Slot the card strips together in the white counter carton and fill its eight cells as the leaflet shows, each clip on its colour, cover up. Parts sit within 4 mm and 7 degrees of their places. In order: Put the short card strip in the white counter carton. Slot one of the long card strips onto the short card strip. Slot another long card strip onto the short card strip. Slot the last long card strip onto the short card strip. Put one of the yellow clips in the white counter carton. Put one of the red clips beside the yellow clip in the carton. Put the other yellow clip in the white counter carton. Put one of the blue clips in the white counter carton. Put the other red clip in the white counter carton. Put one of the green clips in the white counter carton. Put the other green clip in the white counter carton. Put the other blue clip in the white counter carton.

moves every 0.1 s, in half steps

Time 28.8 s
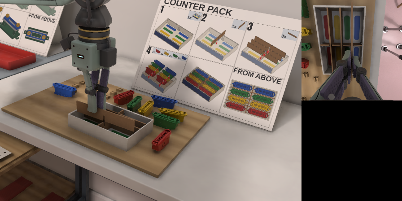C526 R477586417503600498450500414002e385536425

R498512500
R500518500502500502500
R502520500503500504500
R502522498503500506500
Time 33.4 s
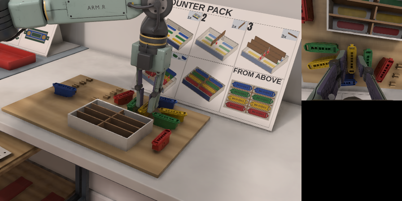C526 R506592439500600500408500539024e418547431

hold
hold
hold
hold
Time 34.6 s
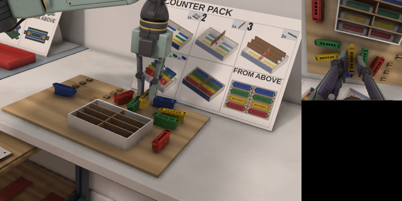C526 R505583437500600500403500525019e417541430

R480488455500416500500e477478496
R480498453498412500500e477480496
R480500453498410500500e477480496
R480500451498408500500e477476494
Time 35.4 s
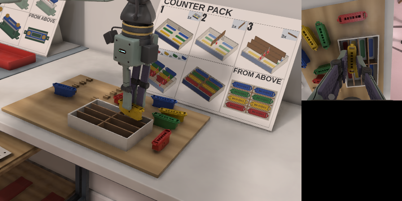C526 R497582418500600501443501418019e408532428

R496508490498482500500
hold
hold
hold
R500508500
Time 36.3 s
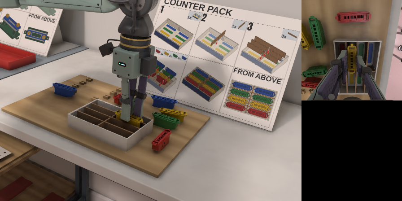C526 R497589417500600500449500414019e407534428

hold
hold
hold
R500500500500500500512
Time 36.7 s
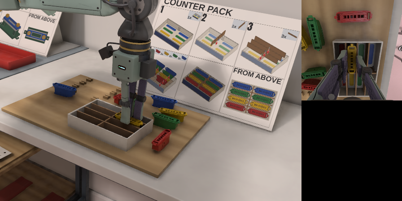C526 R497590417500600500449500414019e407534429

hold
hold
hold
hold
hold
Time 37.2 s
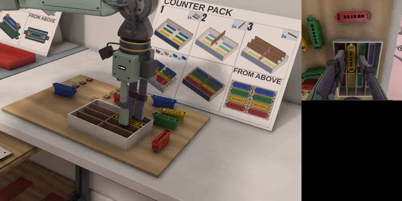C526 R497590417500600500449500414031e407534429

R504494497500492500500
R509482494500476500500
R518478489500454500500
R528486483500432500500e529466489
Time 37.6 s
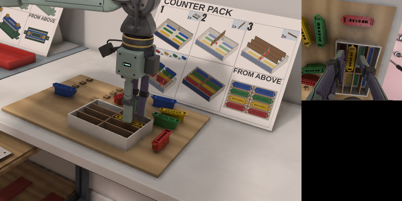C526 R499587415500600500465500406031e409532428

R535496480500418500500e536486496
R537500478500414500500e540500499
R535500478500412500500e538494496
R535500478500410500500e540496495
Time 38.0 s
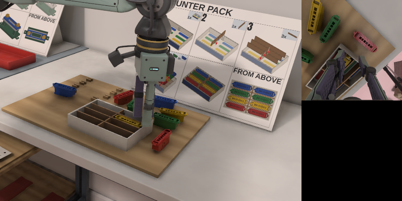C526 R506586411500600500526500404031e417529427

R535500476500412500500e540508499
R537502478500410500500e540500495
R533506480500420500500
R526510484500438500500e526506498
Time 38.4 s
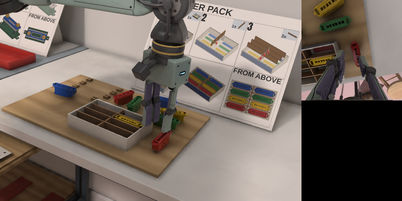C526 R514587406499600500578500437031e426529426

R514510489500460498500e517524505
R506508497e507518505
R500502500500496500500e502506502
Re500500500
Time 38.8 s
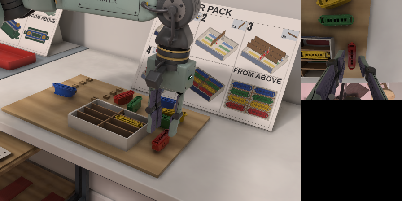C526 R515588405500600500588500452031e428532426

hold
R500508500
R500522500500498500500
R500526500
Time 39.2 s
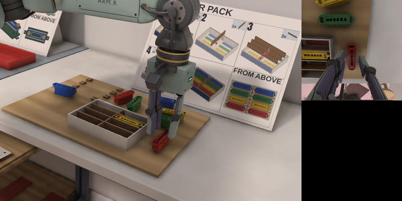C526 R515590405500600500588500453031e428533427

R500516500
hold
hold
hold
R500500500500500500469
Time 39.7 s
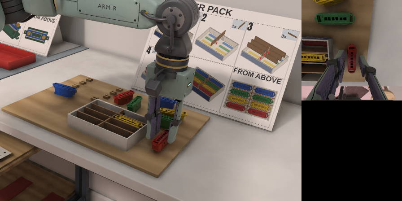C526 R515592405500600500588500453031e428534427

hold
hold
hold
hold
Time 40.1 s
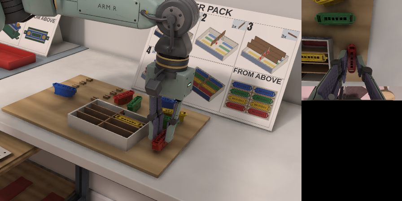C526 R515592405500600500588500453020e428534427

hold
hold
hold
R500486500
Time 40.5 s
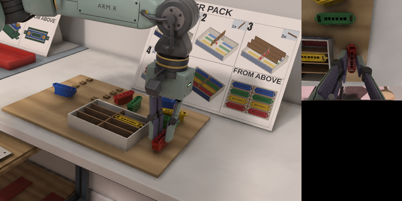C526 R515592405500600500588500453019e428534427

R500462500
R495448505500514500500
R486448514500540500500
R480466524500562500500e478500504
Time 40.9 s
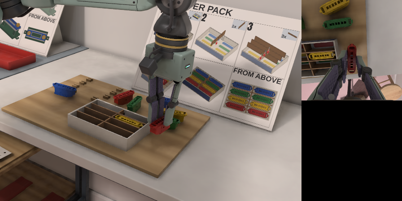C526 R514582407500600500578500437019e427532427

R474484529500576500500e475512508
R473496531500580500500e473522510
R473500531500584500500e473526510
R471500533502584500500e473522509
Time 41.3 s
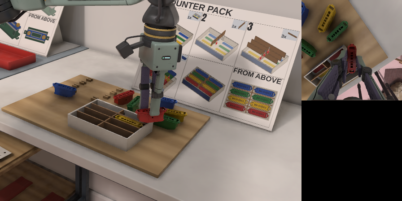C526 R508581413500600500529499404019e421535429

R471500531502584502500e475524508
R473502531500582502500e472504503
R475504531500584500500e469490499
R476506526500574500500e472504503
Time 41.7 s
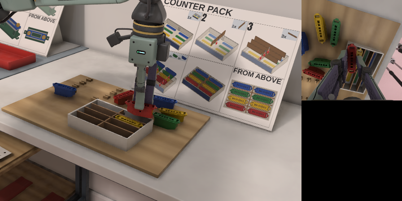C526 R502581420500600500469500405019e414537429

R481510519500556500500e483518505
R488512514500536500500e488516504
R495508507500516500500
R498502500502504500500
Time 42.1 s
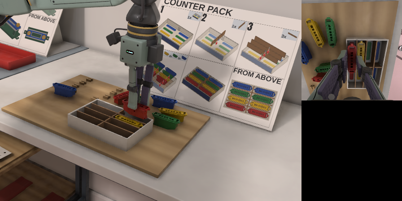C526 R500583422500600500449500414019e412540430

hold
hold
R500510500
R500520500
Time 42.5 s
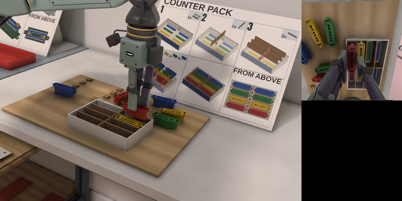C526 R500585422500600500449500414019e411540430

R500530500
R500532500
R500520500
R500508500
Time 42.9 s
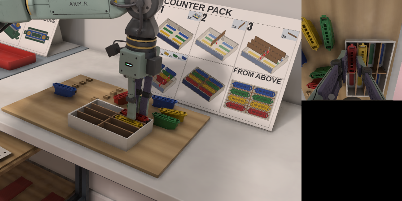C526 R500590422500600500449500414019e411543431

hold
hold
R500500500498502500510
hold
R500500500500500500500
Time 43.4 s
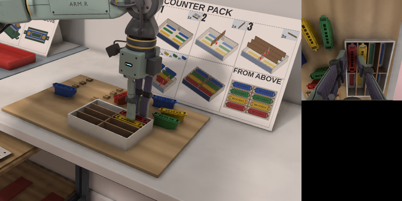C526 R500590422500600500448500414027e411544431

hold
hold
hold
R507492503500498500500
R520482509500494500500
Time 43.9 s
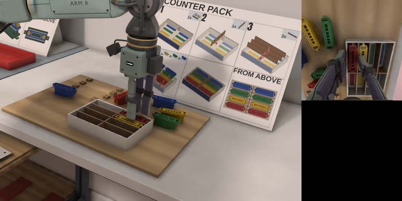C526 R501589423500600500450500414029e411543431

R542478521500486500500e542480495
R566486534500476500500e561480492
R584494541500470500500
R588500542500470500500
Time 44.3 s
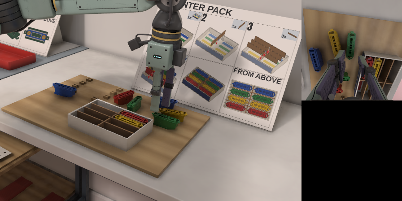C526 R515586430500600499465499406029e424540429

R577506538502472500500
R559514529502478500500
R535514518502488498500
R516508510502494498500
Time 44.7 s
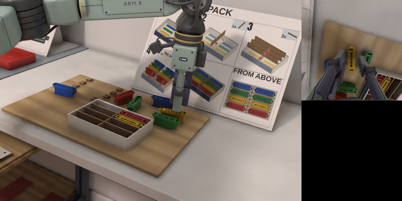C526 R526588435500600499478499402029e437542427

hold
R500500500502500500500
hold
R500508498
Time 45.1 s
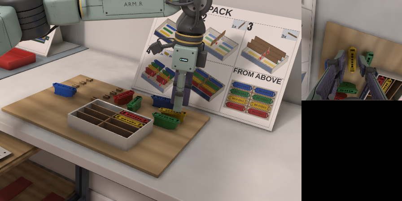C526 R526588435500600500478500402029e437542427

R500524498e494506503
R500528500
hold
hold
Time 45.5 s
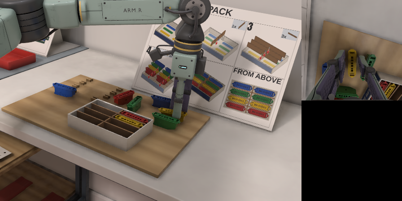C526 R526593435500600500478500402029e437543427

hold
hold
R500500500500500500471
hold
hold
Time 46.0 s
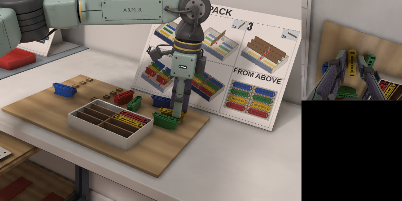C526 R526592435500600500478500402022e437543427

hold
hold
hold
hold
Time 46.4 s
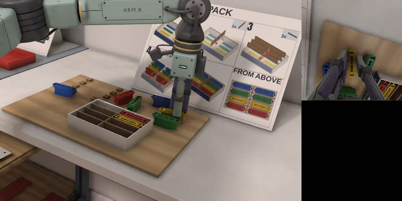C526 R526592435500600500478500402019e437543427

hold
R500486500
R500462500
R492444499500486500500
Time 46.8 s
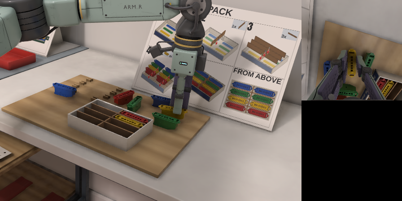C526 R526589435500600500478500402019e437542427

R475446496500460500500e479466497
R461460494500438500500e462468502
R452480494500424500500e452478506
R452496494498420500500e450484506
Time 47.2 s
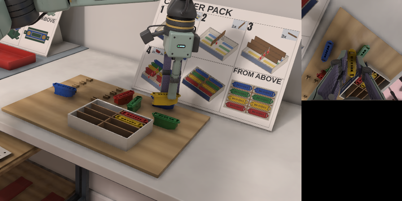C526 R519580434500600501518501402019e430535427

R450502494498418500500e448486505
R450500494498418500500e450484502
R450498492498418500500e449482500
R450500494498418500500e451482498
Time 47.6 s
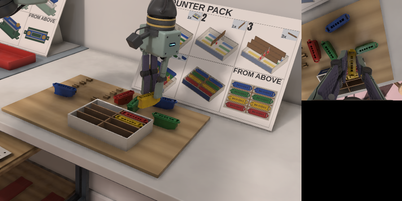C526 R508580432500600500571500430019e419532428

R448500494500416500500e448478494
R448500494500416500500e448476492
R448498492498416500500e450476490
R450500492498416500500e453496496
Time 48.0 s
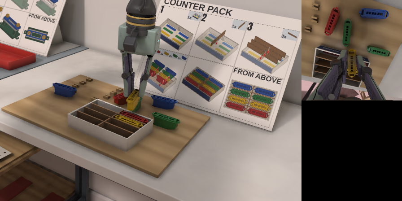C526 R497580431501600500599500484019e407527426

R450500494498416502500e453508498
R448500494500416502500e452494492
R450500494500418500500e452496492
R450500494500416500500e450508494
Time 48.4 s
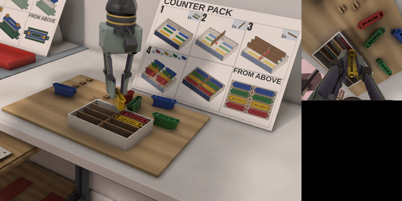C526 R487580430500600501590500543019e397527425

R448502494498416500500e450502490
R455510495498426500500e457490485
R469516495500446500500
R481518495500466500500
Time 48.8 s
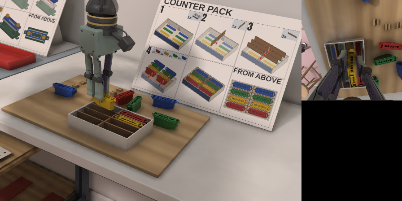C526 R478582429500600500557500582019e387526423

R492510499498486500500
R498502500
hold
hold
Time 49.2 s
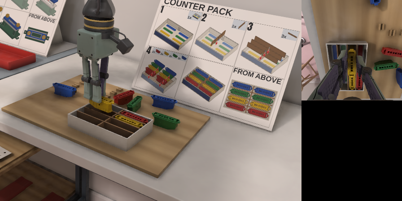C526 R476583428500600499551500586019e386527422

R498508500
R498520500500498500500
R498530500
R500532500
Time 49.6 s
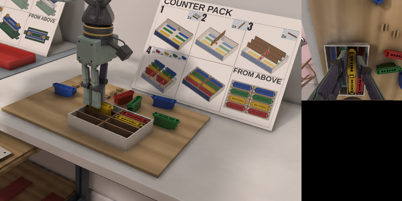C526 R476588428500600499550500586019e386528423

R500520500
hold
hold
R500500500502500500512
hold
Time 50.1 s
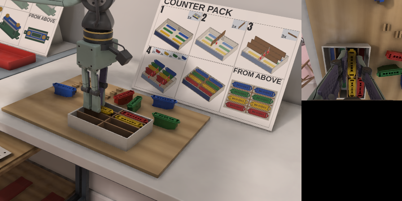C526 R476590428500600500551500586020e386530423

hold
hold
R499498504
R485486517500498500500
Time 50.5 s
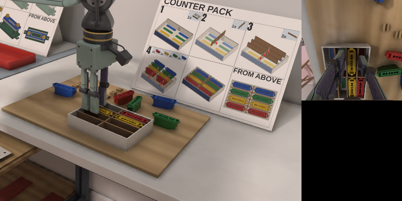C526 R476590429500600500551500586031e386529423

R467474536500494500500e478490487
R445478560500492500500e459494483
R426492581498490500500e450506482
R416500593498486500500e446514481
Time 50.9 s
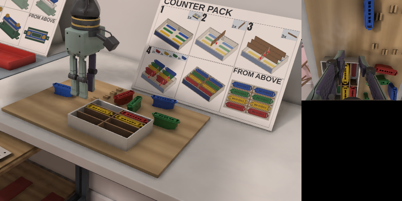C526 R466586440500600500546500589031e377529420

R416502593500486500500e455514483
R433510574502490502500
R452518555502492502500
R476514526
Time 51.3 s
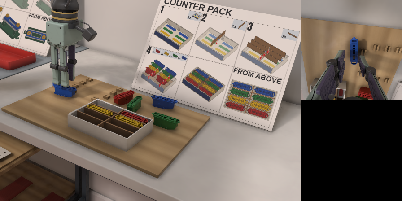C526 R451588457500600500538500592031e370533417

hold
R500500500
hold
R502504500
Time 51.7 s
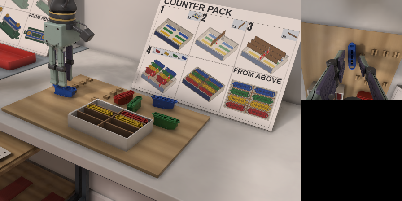C526 R450588458500600500538500593031e369533417

R502516500
R502526500
R500522500
hold
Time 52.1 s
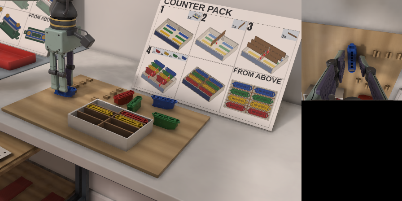C526 R450592458500600500538500593031e369535418

hold
hold
R500500500500500500469
hold
hold
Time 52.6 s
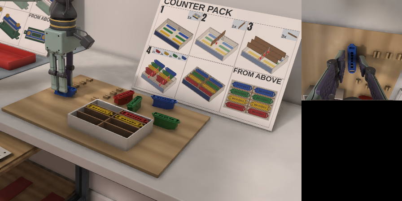C526 R450592458500600500538500593028e369535418

hold
hold
hold
hold
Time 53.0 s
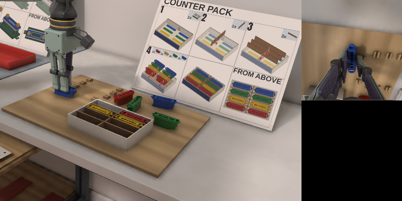C526 R450592458500600500538500593020e369535418

hold
R500486502
R500460502e505478495
R505444493500514500500e507470493
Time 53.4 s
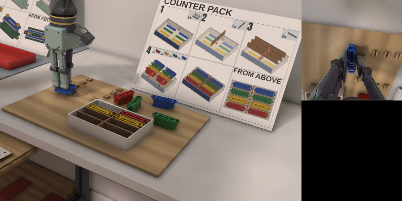C526 R450589458500600500538500593019e369533418

R511444480500542500500
R515462471500566500500
R518482465498580500500
R520496460498586500500e506516509
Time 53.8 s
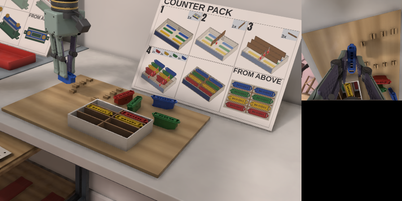C526 R453580453500600500572500569019e370532418

R522500460500586500500e506516509
R520502462500584500500e510518511
R522502462500588500500e510518511
R520500462498586500500
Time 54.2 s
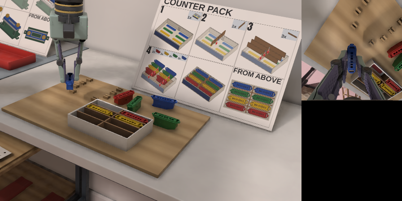C526 R457581444500600500599500512019e372536420

R520500462498588500500e512514510
R520500462500586500500e511492502
R520500462500586500500e511490502
R520500460500586500500e513506508
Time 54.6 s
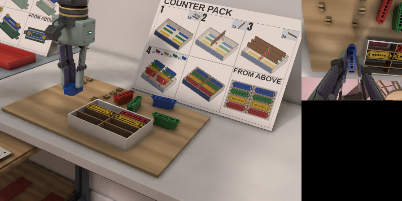C526 R462580436500600500587500450019e374536421

R522500462498588500500e515502508
R522500462500586500500e515488504
R522500460500588500500e513496506
R520500462500586500500e516514512
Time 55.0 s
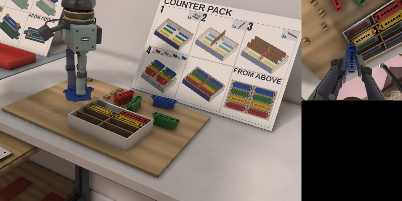C526 R466580428500600500540500408019e378536422

R518500463498586500500e520506509
R520500462498588500500e519490505
R520502462500588500500e519498507
R518508465500578498500e518516511
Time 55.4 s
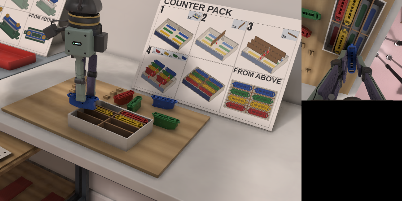C526 R470581420500600500477500403019e382536424

R514518473500560498500
R510518484500536500500
hold
hold
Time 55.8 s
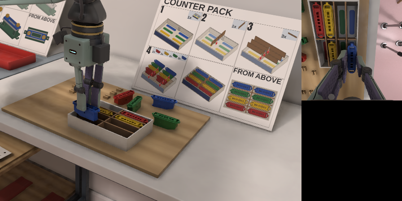C526 R473584416500600500449500414019e384540426

hold
R500510500
R500520500
R500528500
